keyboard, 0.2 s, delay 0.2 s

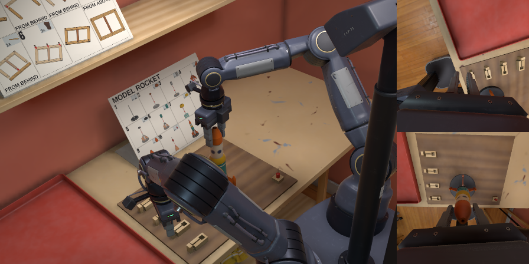R -22 883 1120, 0 100 0, 64 -1 76, 47. L -159 978 864, 0 100 1, -36 -1 93, 17. Base. Camera 1167, -5 61 79, 100 8 0

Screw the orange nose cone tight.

R> a1 x18
